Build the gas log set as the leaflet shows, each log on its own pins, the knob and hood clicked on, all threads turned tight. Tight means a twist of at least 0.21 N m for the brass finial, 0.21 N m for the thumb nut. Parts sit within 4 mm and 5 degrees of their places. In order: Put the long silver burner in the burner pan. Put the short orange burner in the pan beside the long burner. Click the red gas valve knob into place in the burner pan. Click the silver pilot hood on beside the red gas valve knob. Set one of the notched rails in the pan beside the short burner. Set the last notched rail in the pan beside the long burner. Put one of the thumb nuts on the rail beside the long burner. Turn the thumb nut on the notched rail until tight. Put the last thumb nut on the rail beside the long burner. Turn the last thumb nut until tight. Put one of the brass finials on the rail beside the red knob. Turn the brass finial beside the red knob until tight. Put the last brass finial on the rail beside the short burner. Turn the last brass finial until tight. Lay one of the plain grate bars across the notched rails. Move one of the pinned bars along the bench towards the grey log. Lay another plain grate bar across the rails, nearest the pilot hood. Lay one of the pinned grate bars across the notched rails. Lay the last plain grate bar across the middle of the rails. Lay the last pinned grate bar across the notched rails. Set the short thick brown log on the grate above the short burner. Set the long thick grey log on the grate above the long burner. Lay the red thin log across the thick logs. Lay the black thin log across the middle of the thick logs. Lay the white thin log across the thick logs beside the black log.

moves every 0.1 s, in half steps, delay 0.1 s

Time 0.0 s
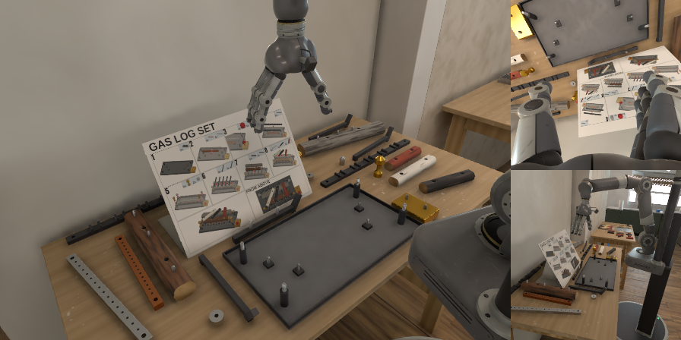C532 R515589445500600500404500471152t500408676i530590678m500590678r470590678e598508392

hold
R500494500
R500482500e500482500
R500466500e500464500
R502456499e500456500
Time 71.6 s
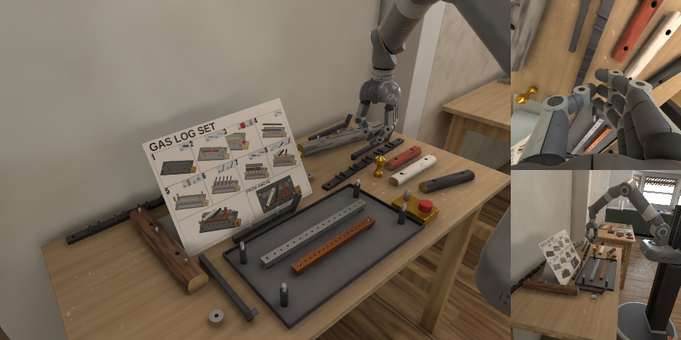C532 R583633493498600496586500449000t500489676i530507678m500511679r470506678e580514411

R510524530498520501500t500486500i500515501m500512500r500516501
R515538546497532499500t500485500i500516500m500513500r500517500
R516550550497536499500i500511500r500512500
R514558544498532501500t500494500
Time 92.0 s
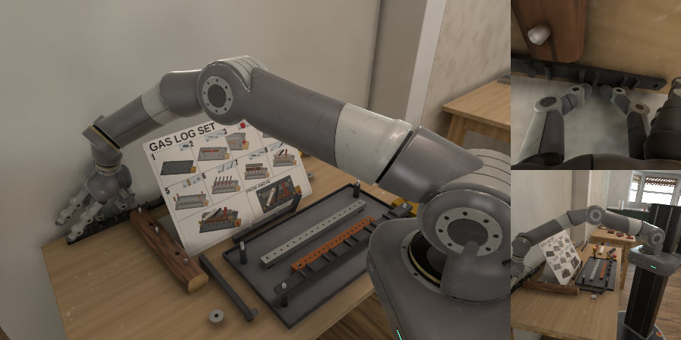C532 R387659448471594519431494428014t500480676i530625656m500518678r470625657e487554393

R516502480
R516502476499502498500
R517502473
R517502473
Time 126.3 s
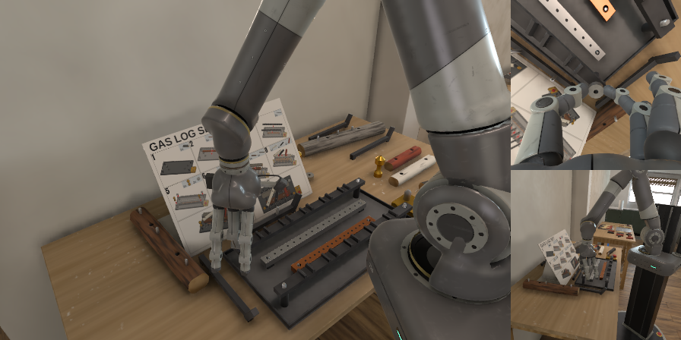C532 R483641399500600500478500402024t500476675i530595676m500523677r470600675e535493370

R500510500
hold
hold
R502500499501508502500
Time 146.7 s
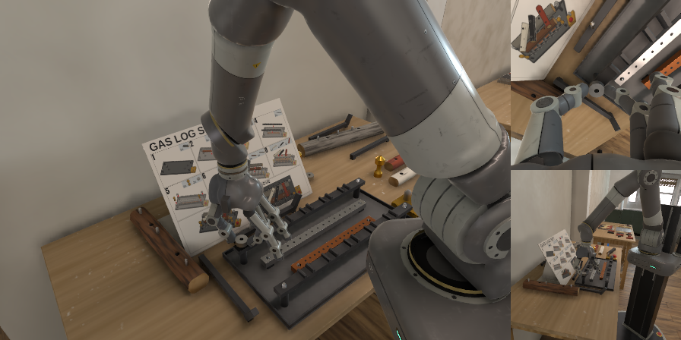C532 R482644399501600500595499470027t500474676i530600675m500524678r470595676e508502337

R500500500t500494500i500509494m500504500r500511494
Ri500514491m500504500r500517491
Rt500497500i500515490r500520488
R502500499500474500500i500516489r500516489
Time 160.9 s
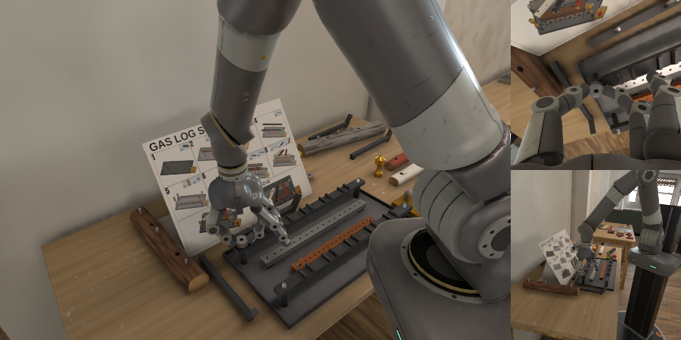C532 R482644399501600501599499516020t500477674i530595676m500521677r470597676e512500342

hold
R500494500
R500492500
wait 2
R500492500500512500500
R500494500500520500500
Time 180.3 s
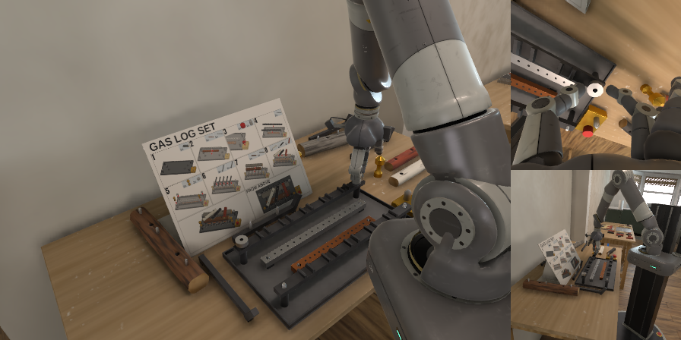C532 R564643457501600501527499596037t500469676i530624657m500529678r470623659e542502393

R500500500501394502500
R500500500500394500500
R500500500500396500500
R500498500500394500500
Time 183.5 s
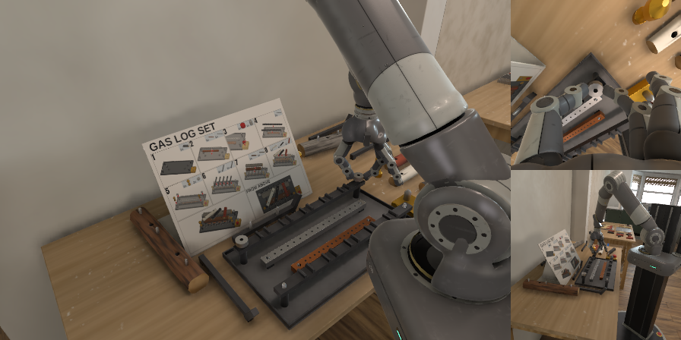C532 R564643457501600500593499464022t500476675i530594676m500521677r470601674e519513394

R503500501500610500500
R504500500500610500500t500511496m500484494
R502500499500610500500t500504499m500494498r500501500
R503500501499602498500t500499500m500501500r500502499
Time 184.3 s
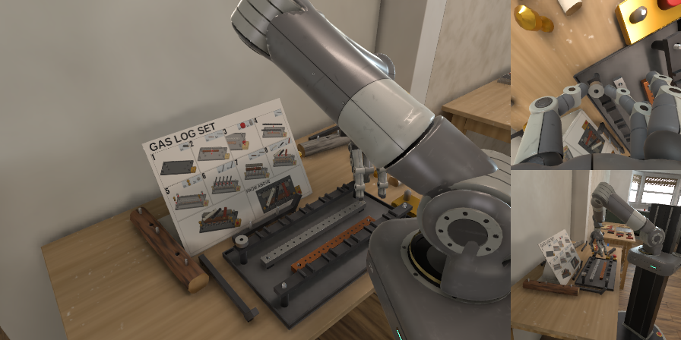C532 R564643457500600500506500400030t500472676i530594676m500525678r470600674e503528395

Ri500517491r500516490
Ri500517490r500517488
R499500498500474500500i500516489r500514490
R499500498499430498500i500514490r500510492
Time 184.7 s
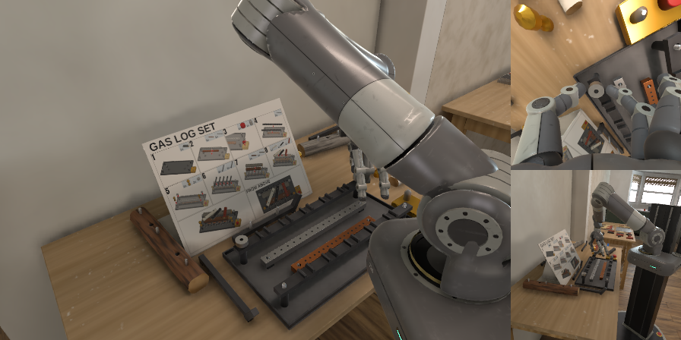C532 R564643457500600500510500400036t500469676i530611667m500529678r470616664e503528395

R501500497499400498500i500510492
R502500499500392500500i500505495
R500500500500392500500
R499498498500390500500i500502498r500501499
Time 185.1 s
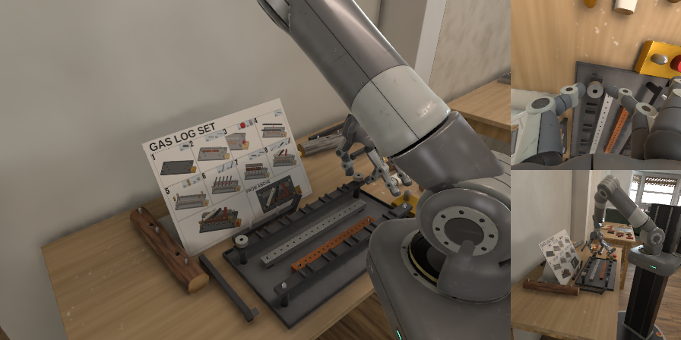C532 R564644457501600500582499442037t500469676i530623658m500529678r470624658e515516394

R499498498500390500500
R502500499500392500500
R500500500500392500500
R500498500500392500500
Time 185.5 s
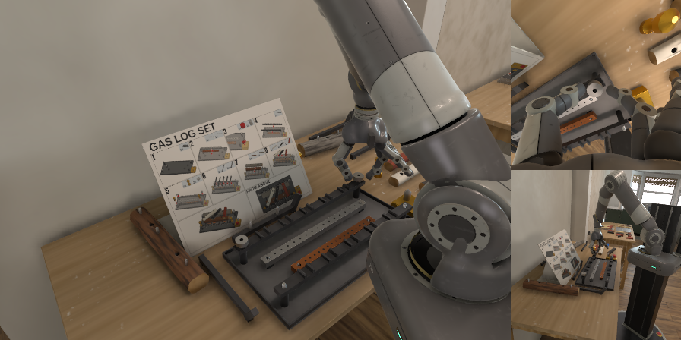C532 R564644457501600501597499524037t500469676i530625656m500529678r470625657e528508393

R500498500500392500500
R500500500501392502500
R500500500500392500500
R501500497500392500500
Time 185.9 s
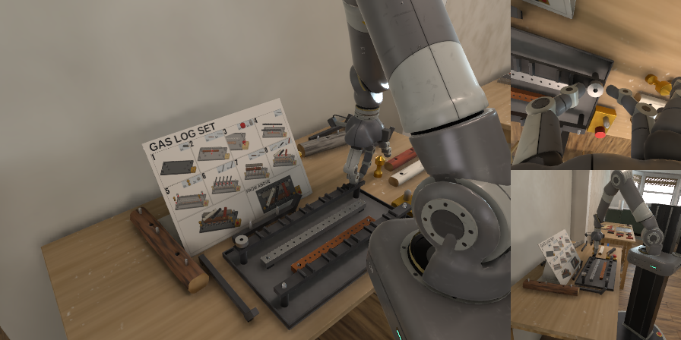C532 R564644457500600501546499589037t500469676i530625656m500529678r470625657e539502393

R499500498500392500500
R500498500500392500500
R501498502500392500500
R500500500498392501500
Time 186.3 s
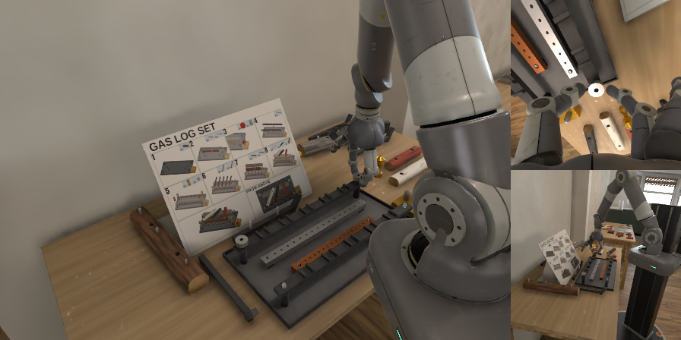C532 R564643457500600501463499593037t500469676i530625656m500529678r470625657e549500393

R500500500498392501500
R500500500500392500500
R501500497500392500500t500505500m500495500
R501500497500390500500
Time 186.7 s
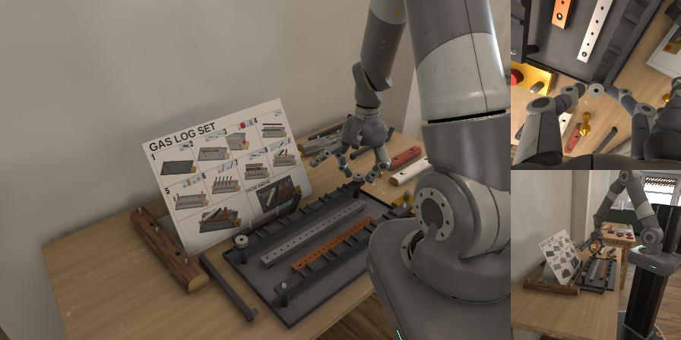C532 R564643457499600500406500534035t500470676i530625656m500528678r470625657e557499393

R500500500501416502500m500495500
R500500500500462500500t500505500m500499500
Rt500505500
hold
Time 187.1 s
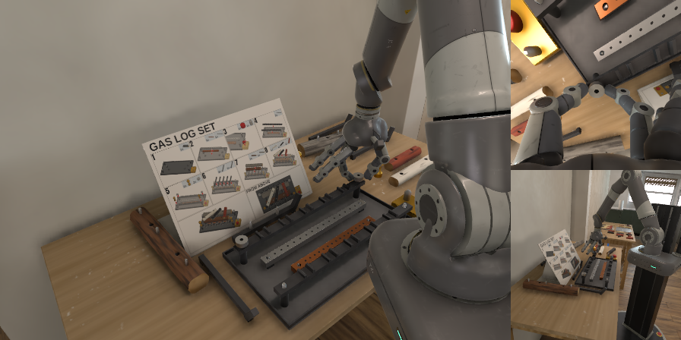C532 R564643457500600500400500496027t500475676i530625656m500525678r470625657e561499393

Rt500502499i500499501m500494498r500499501
R500500500498526501500t500507497i500496504m500485495r500494505
R498500501498572501500t500513495i500493506m500477491r500493506
R500500500500602500500t500514495i500493506m500476491r500492506
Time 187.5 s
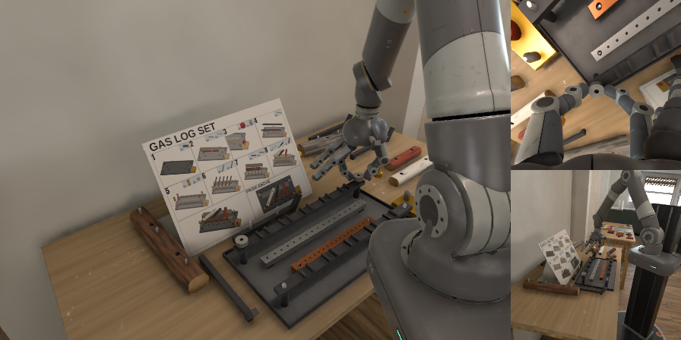C532 R564644457499600499402499522024t500476675i530622660m500523678r470620660e559499394

R500500500502608499500t500514495i500492506r500492506
R500500500500610500500t500514495i500492506r500492506
R503498501500610500500i500492506r500492505
R503498501500610500500i500492505r500492505
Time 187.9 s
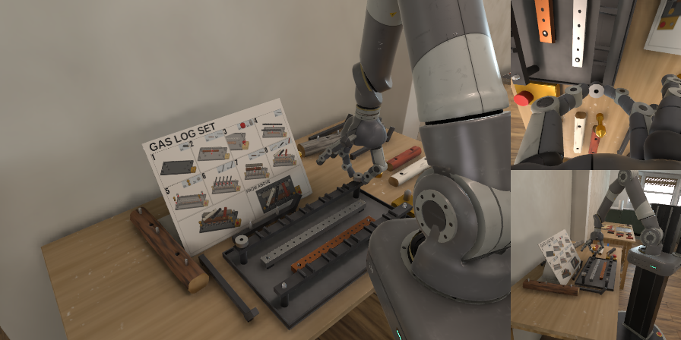C532 R564644457499600500452499588023t500477675i530612667m500523677r470611667e551500393

R503500501500610500500i500492505r500492505
R503500501500610500500i500492505r500492505
R504498500499608498500i500492505r500492505
R504500500499608498500i500492504r500492504
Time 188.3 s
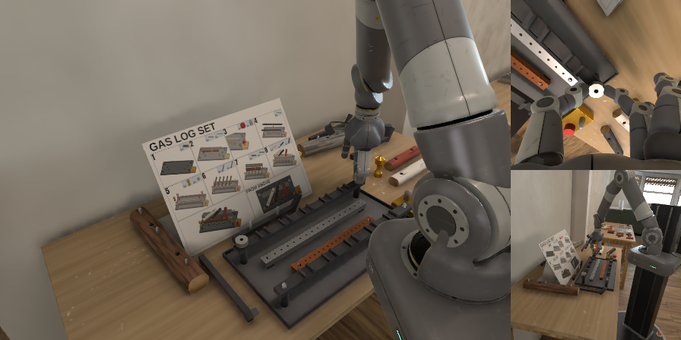C532 R564644457499600501535499594023t500476675i530603673m500522678r470602673e541502393

R504500498500610500500
R504498498500610500500
R504500498499610498500i500497501r500497501
R504500498499610498500
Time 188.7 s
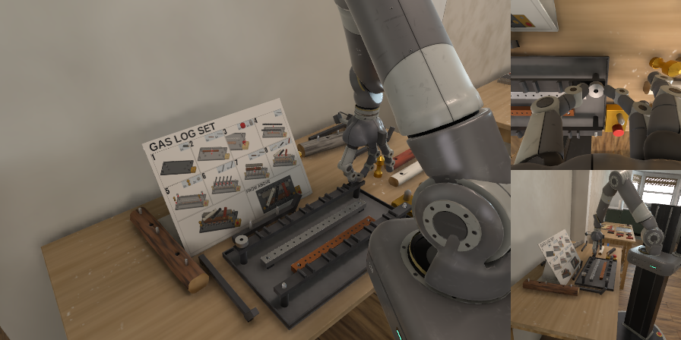C532 R564644457500600501593499536023t500476675i530597675m500522677r470596676e530506393

R503500497500610500500
R503500497500608500500
R503500497499608498500
R503500497497610499500
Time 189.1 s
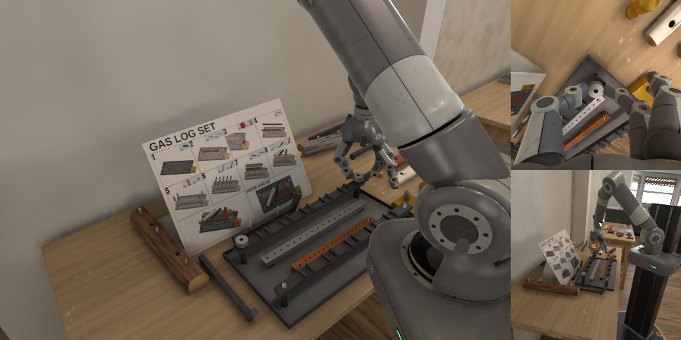C532 R564644457501600500588499453023t500476676i530595676m500522677r470594676e517514394

R503500497498610501500
R503500497500610500500t500508497m500489496
R500500496499608498500t500499500m500499500
R501500497498584501500t500498500m500501500
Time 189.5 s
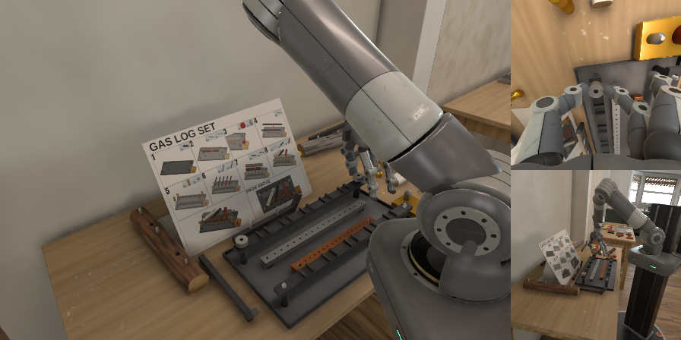C532 R564644457501600499523499403024t500475676i530595676m500522678r470594676e505526394

R501500497500540500500t500498500m500503500
R501500497500508500500t500497500m500504500
Rt500496500i500508496m500505500r500509496
Rt500496500i500517491r500519489
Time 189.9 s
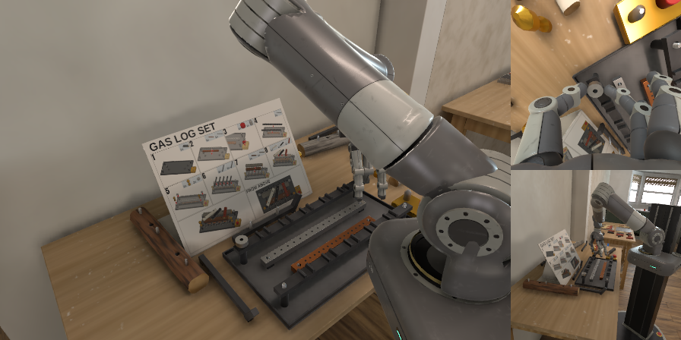C532 R564644457501600499505499400032t500471676i530596675m500527678r470596676e503529395

Ri500517491r500520489
R500500500500492500500i500516489r500518488
R500500500500452500500i500514489r500513490
R500500500500410500500i500511491r500508493e547448498
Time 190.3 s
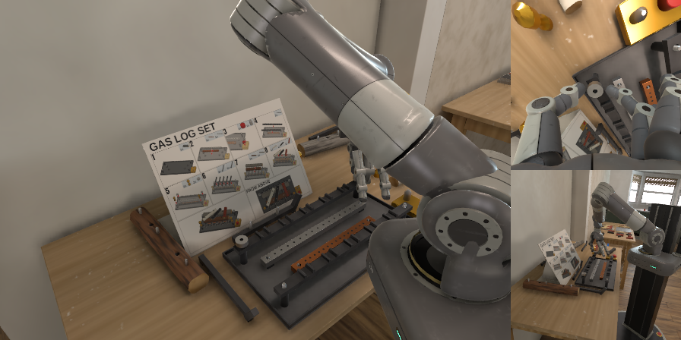C532 R564644457501600499522499402037t500469676i530617663m500529678r470619662e505526395

R502500499500394500500r500506495
R503498501500392500500i500504497
R500498500500390500500
R500498500500390500500
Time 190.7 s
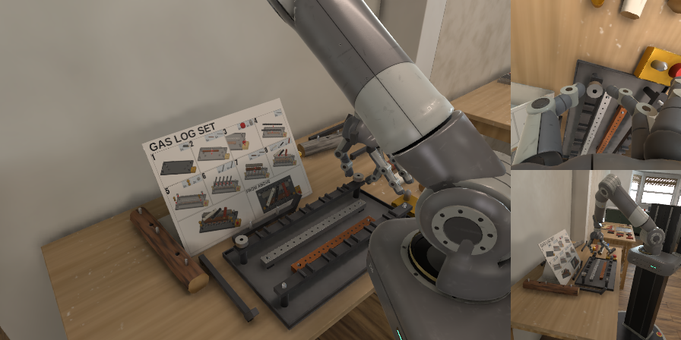C532 R564644457501600500587499451037t500468676i530625657m500529678r470625657e517514394

R500500500500392500500
R500500500500392500500
R500500500500392500500
R500498500501392502500
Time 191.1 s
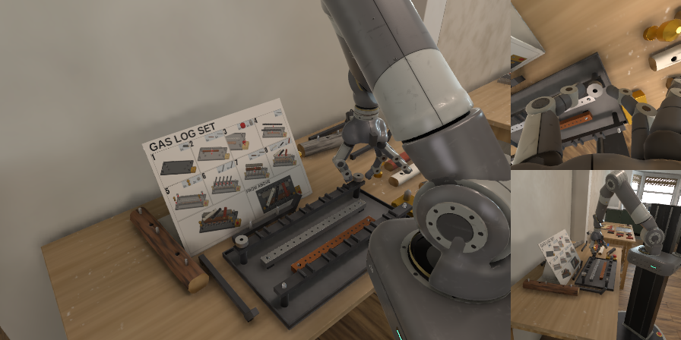C532 R564644457501600500594499534037t500468676i530625657m500529678r470625657e530507394

R500498500501390502500
R502500499500390500500
R500500500500392500500
R500498500500392500500
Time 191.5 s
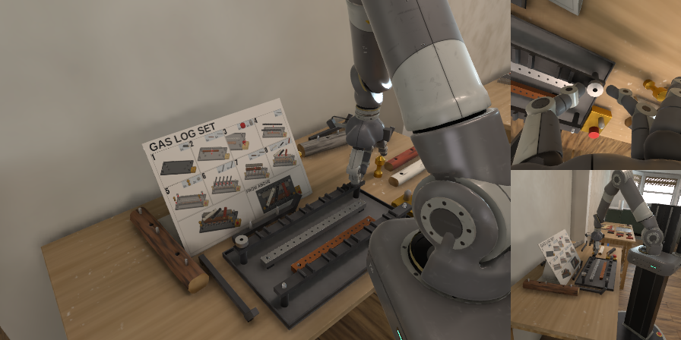C532 R564644457500600501536499593037t500468676i530625657m500529678r470625657e541502393

R500498500500392500500
R500500500500392500500
R500500500500392500500
R500500500500392500500
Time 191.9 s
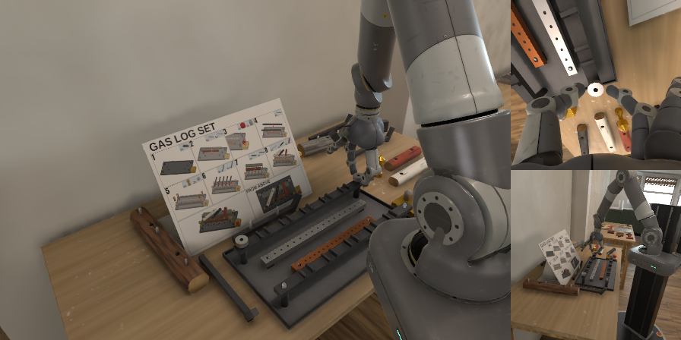C532 R564644457500600501464499593037t500468676i530625657m500529678r470625657e549500393

R500500500500390500500
R499500498498390501500t500504500m500496500
R499500498498392501500t500505500m500495500
R502500499500400500500t500505500m500495500
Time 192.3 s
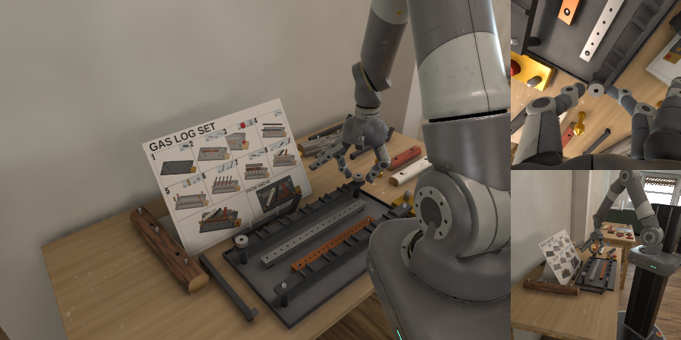C532 R564644457499600499403500523032t500471676i530625657m500526678r470625657e559499394

R502498499500438500500t500505500m500495500
R500500500t500505500m500499500
Rt500505500
R500500500t500502499m500495498
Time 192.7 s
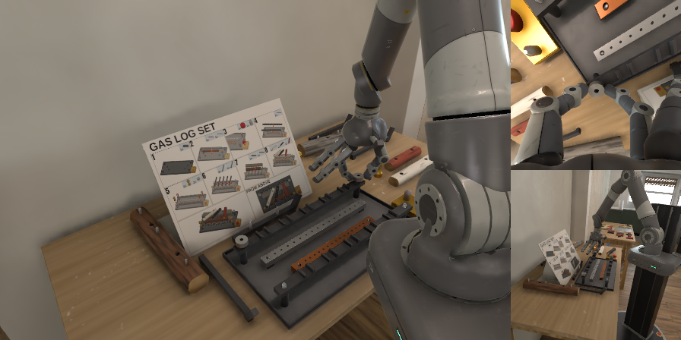C532 R564644457500600499400500496027t500475676i530625657m500525679r470625657e561499394

R500500500501508502500t500507497i500497503m500485495r500496503
R500500500500548500500t500512495i500493506m500477492r500493506
R500500500500590500500t500515495i500492507m500475491r500493506
R500498500500606500500t500514495i500492506r500492506
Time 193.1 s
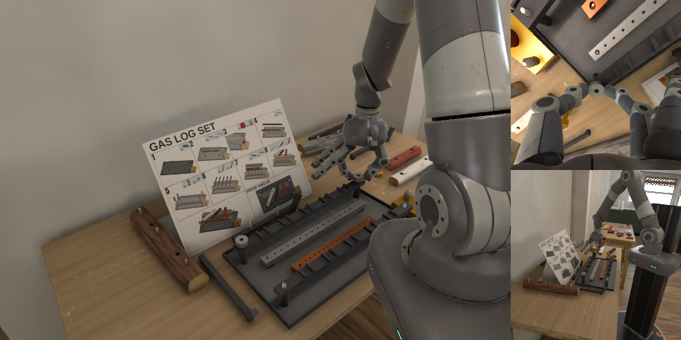C532 R564644457499600500405499532023t500476675i530620662m500523678r470619662e558499394

R501498502500608500500i500492506m500477491r500492506
R501500502500610500500i500492506r500492506
R503498501499610498500t500515495i500492505r500492505
R503498501499610498500i500492505r500492505
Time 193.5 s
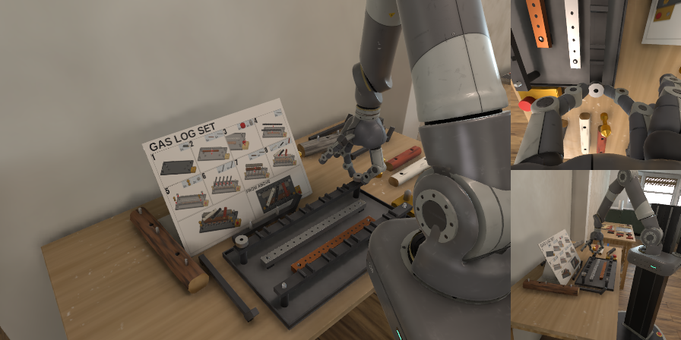C532 R564644457499600500461500592023t500476675i530610669m500522678r470610669e550500394

R503500501500610500500i500495503r500492505
R503500501500608500500i500494503r500492504
R503500501499608498500
R503500501499610498500i500495503r500496502
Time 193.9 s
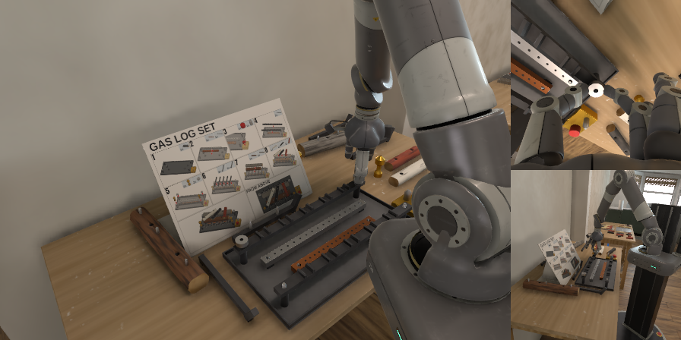C532 R564644457500600500544500590023t500476676i530602673m500522678r470600674e541502394

R503500501500610500500i500495502r500495502
R503500501500608500500
R502500499499610498500
R502500499499610498500i500497501
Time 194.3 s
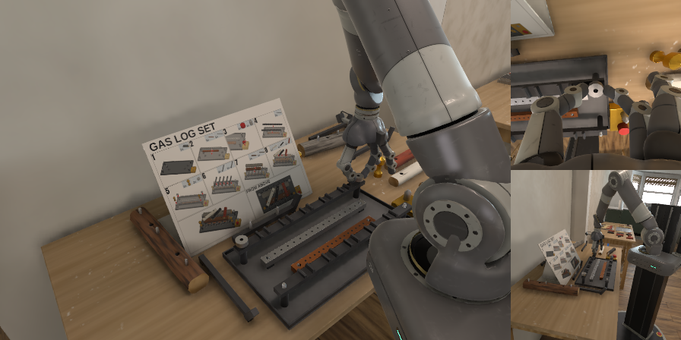C532 R564644457500600500597500526023t500476676i530597675m500522678r470595676e529507394

R504500498500608500500
R504500498500608500500
R502500499499610498500
R502500499499610498500
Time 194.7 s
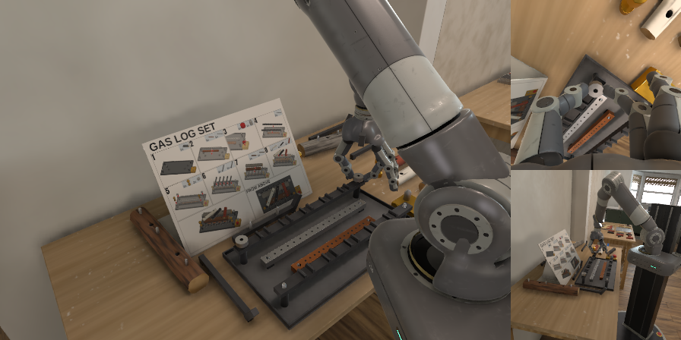C532 R564644457500600500583500444023t500476676i530595676m500522678r470595676e516515394

R502500499500608500500t500512496m500484494
R502500499500608500500t500504499m500494499
R502500499500602500500t500499500m500501500
R502500499500562500500t500498500m500502500
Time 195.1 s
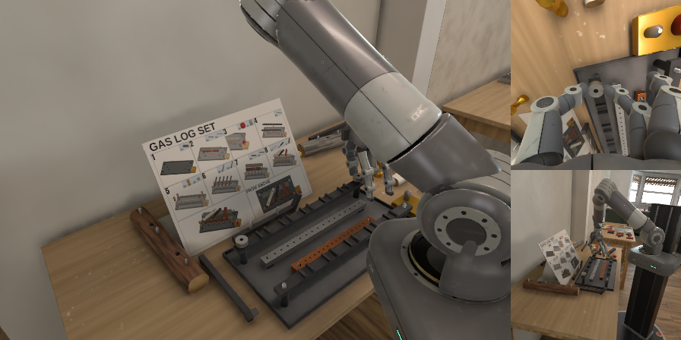C532 R564644457500600500516500401025t500475676i530595676m500524679r470595676e504526395

R502500499498520501500t500496500m500502499
Rt500496500m500503500
Rt500495500i500514493m500504500r500514493
Rt500497500i500517491r500520489
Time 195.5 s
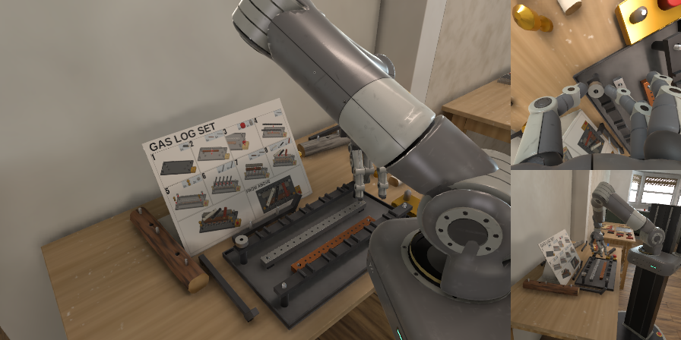C532 R564644457500600499506499400031t500471676i530595676m500526678r470595676e504528395

Ri500517490r500522486
R500500500500474500500i500516489r500515489
R499500498500430500500i500513490r500511491
R501500497502400499500i500510492
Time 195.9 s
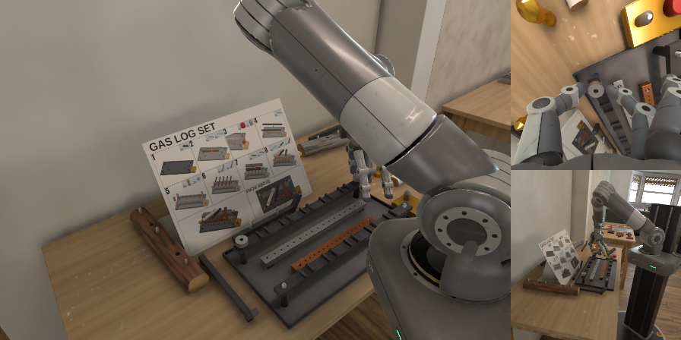C532 R564644457500600499532499405036t500469676i530619662m500529678r470620661e507524395

R502500499502390499500r500504496
R500500500500390500500r500502498
R498498501500392500500
R500498500500392500500i500501499
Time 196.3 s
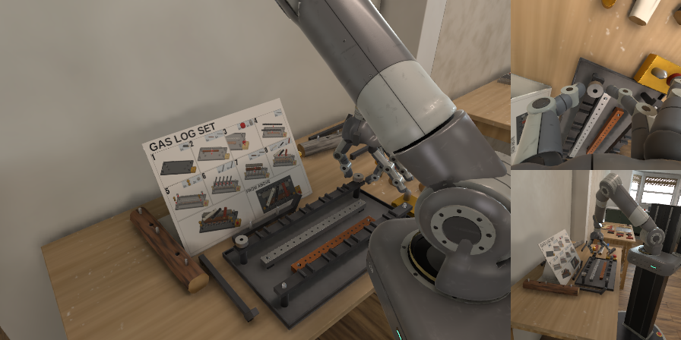C532 R564644457501600500592500462037t500469676i530624658m500529678r470624657e519513394

R501500497500392500500r500501500
R500500500500392500500
R500498500500390500500
R500498500500390500500
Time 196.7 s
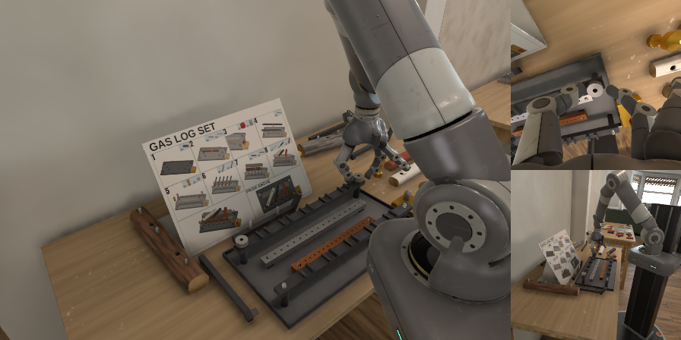C532 R564644457501600500589499545037t500469676i530625657m500529678r470625656e531506394

R499500498501392502500
R500500500501392502500
R502498499500392500500
R500498500500392500500
